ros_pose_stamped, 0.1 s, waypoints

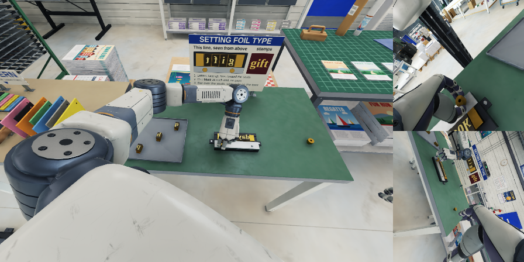R 469 -340 209, 41 -12 -91, 48 87 10, 96, tips 15 -12 123, 21 106 124, 4 106 125, -13 107 122, -28 104 102. L 479 180 50, 0 0 -100, 92 39 0, 18, tips 15 -30 124, 25 -63 126, 6 -63 125, -10 -43 56, -22 -42 51. Base. Head 37 54. Camera 108 44 649, 47 36 -81, 60 -80 0
right_pose: {position: {x: 0.4687, y: -0.3399, z: 0.2091}, orientation: {x: 0.252, y: 0.943, z: -0.004, w: 0.217}}
right_gripper: {position: 0.0960}
right_thumb: {thumb_x: 0.0150, thumb_y: -0.0121, thumb_z: 0.1231}
right_index: {index_x: 0.0211, index_y: 0.1057, index_z: 0.1242}
right_middle: {middle_x: 0.0040, middle_y: 0.1063, middle_z: 0.1253}
right_ring: {ring_x: -0.0125, ring_y: 0.1067, ring_z: 0.1216}
right_little: {little_x: -0.0281, little_y: 0.1044, little_z: 0.1022}
left_pose: {position: {x: 0.4785, y: 0.1800, z: 0.0500}, orientation: {x: -0.553, y: -0.833, z: 0.002, w: 0.001}}
left_gripper: {position: 0.0184}
left_thumb: {thumb_x: 0.0151, thumb_y: -0.0296, thumb_z: 0.1241}
left_index: {index_x: 0.0247, index_y: -0.0627, index_z: 0.1257}
left_middle: {middle_x: 0.0060, middle_y: -0.0634, middle_z: 0.1254}
left_ring: {ring_x: -0.0104, ring_y: -0.0432, ring_z: 0.0555}
left_little: {little_x: -0.0220, little_y: -0.0418, little_z: 0.0505}
base: {forward: 0.0000, left: 0.0000, turn_left: 0.000}
head: {pan: 0.646, tilt: 0.938}

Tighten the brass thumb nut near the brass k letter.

right_pose: {position: {x: 0.4690, y: -0.3399, z: 0.2087}, orientation: {x: 0.258, y: 0.942, z: -0.002, w: 0.215}}
right_thumb: {thumb_x: 0.0149, thumb_y: -0.0120, thumb_z: 0.1231}
right_index: {index_x: 0.0211, index_y: 0.1056, index_z: 0.1242}
left_pose: {position: {x: 0.4787, y: 0.1806, z: 0.0502}, orientation: {x: -0.539, y: -0.842, z: 0.001, w: 0.001}}
left_gripper: {position: 0.0041}
left_thumb: {thumb_x: 0.0141, thumb_y: -0.0297, thumb_z: 0.1241}
left_index: {index_x: 0.0246, index_y: -0.0615, index_z: 0.1257}
left_middle: {middle_x: 0.0060, middle_y: -0.0622, middle_z: 0.1254}
left_ring: {ring_x: -0.0107, ring_y: -0.0435, ring_z: 0.0554}
left_little: {little_x: -0.0212, little_y: -0.0408, little_z: 0.0513}
base: {forward: -0.0002, left: 0.0002, turn_left: 0.000}
head: {pan: 0.648, tilt: 0.935}
